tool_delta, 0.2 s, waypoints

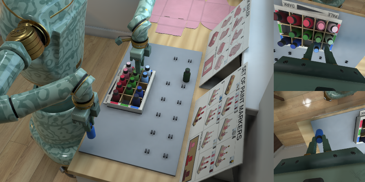R -174 846 619, 1 100 -1, 28 0 96, 20. L 5 872 945, 1 100 -1, 31 1 95, 36. Base. Camera 983, -1 74 68, 100 1 0

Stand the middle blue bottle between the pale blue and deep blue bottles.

R471581470500500499496 L443519500500498507500 B500500500
